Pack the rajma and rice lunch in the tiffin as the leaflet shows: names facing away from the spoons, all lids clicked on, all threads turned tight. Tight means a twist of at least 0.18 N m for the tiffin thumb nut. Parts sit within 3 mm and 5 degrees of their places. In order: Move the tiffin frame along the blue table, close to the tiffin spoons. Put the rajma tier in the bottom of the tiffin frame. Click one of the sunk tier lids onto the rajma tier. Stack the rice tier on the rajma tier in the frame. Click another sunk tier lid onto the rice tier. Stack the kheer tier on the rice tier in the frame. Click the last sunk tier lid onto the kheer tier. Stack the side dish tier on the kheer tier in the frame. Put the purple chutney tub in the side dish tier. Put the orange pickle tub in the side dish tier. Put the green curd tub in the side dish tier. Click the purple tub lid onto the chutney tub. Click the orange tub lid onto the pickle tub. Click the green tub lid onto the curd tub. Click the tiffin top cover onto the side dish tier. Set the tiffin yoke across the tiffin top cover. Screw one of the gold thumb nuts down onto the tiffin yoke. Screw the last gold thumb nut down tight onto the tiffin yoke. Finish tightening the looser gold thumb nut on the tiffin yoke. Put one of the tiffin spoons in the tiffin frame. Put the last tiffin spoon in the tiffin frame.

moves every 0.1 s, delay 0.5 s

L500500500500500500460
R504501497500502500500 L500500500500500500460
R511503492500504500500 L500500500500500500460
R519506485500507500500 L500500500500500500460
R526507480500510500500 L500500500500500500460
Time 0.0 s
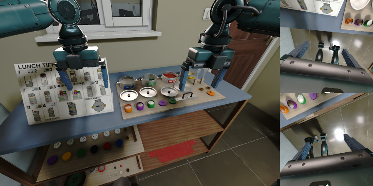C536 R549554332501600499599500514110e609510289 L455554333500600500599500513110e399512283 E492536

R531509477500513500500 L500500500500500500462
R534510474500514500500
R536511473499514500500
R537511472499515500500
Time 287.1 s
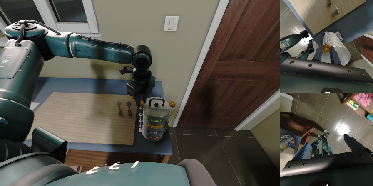C543 R611562251499600499563500422110e627541186 L501595334500600500585500552025e427528331 E523543

L499500500500554500500
L499500500500554500500e500501500
L499500500500554500500
L499501500500553500500
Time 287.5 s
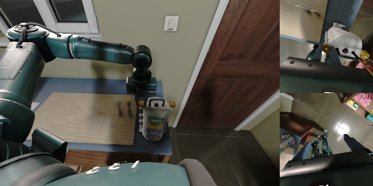C543 R611562251499600499563500422110e627541186 L501595334500600500597500477025e426529331 E523543

L499501500500553500500
L499501501500553500500e500500500
L499501501500554500500
L499501501501554500500
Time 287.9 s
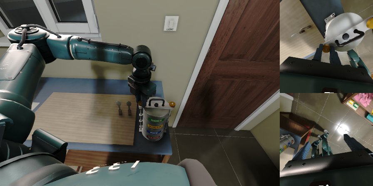C543 R611562251499600499563500422110e627541186 L501595334500600500552500415025e426530331 E523543

L499501501501554500500
L499501501501553500500e501501500
L499501501501553500500
L499501501501553500500
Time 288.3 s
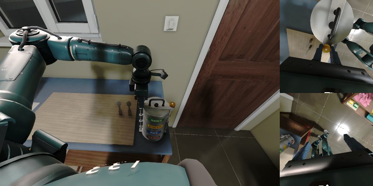C543 R611562251499600499563500422110e627541186 L501595334501600500478500403024e426531331 E523543

L499501501501554500500e500501500
L499501501501554500500
L499501501500554500500
L499501501500553500500e500501500
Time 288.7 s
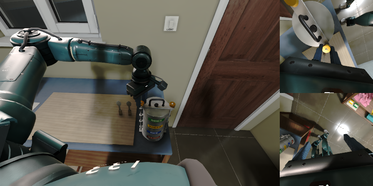C543 R611562251499600499563500422110e627541186 L501595334500600500415500447024e426532331 E523543

L500501501500553500500
L500501501500553500500
L500501501500554500500e500501500
L500501501500550500500
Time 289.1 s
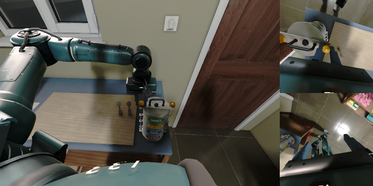C543 R612562251499600499563500422110e627541186 L501595334500600500402500522024e426533331 E523543

L500501501500532500500
hold
hold
hold
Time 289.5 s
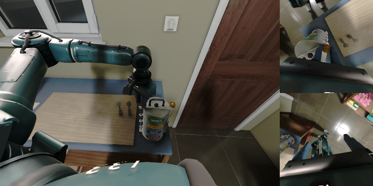C543 R612562251499600499563500422110e627541186 L501595334500600500446500584024e426533331 E523543

L500501501500500500510
L500501501500500500507
hold
hold
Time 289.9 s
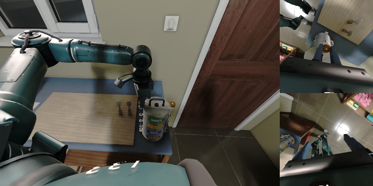C543 R611562251499600499563500422110e627540186 L501595334500600500481500598024e426533331 E523543

L500500499500488500500
L500500500500468500500
L500500500500453500500e501498500
L500499500500447500500
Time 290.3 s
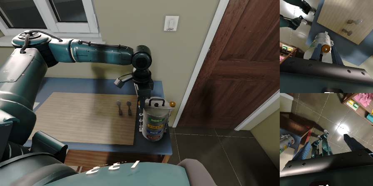C543 R612562251499600499563500422110e627540186 L501595334500600500482500598031e426533331 E523543

L500499500500446500500e501497500
L500500500500447500500
L500500500500447500500e501497500
L500500500500447500500
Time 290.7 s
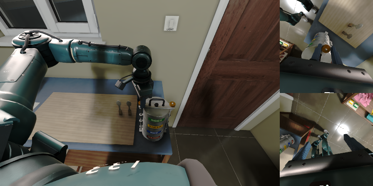C543 R612562251499600499563500422110e627540186 L501595334500600500453500588031e426533331 E523543

L500500500500446500500
L500500500500446500500e502498500
L500500500500447500500
L500500500500447500500
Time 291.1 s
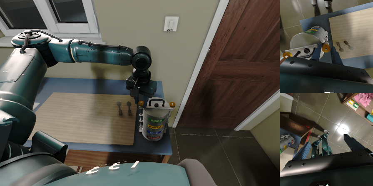C543 R612562251499600499563500422110e627541186 L501595334500600500405500530031e426533331 E523543

L500500500500446500500e500495499
L500500500500446500500
L501499500500447500500
L500499500500447500500
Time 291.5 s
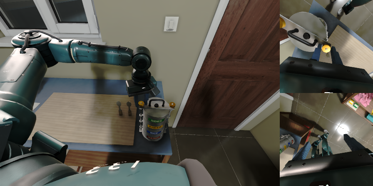C543 R611563251499600499563500422110e627541186 L501596334500600500411500454031e426532331 E523543

L500500500500447500500e500497500
L500500500499446500500
L500500500499447500500
L500500500500447500500e501498500
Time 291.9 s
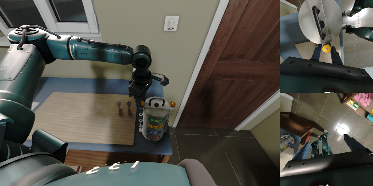C543 R611561251499600499563500422110e627540186 L501594334500600500470500405031e426530331 E523543

L500500500500447500500
L500500500500446500500e500497500
L500500500500446500500
L500500500500447500500e499494499
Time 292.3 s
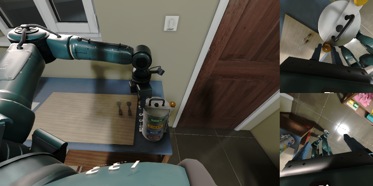C543 R612562251500600499563500422110e627541186 L501595334500600500546500411031e426530331 E523543

L500500500500447500500
L500499500500446500500
L500499500500447500500
L500500500500447499500e499496499
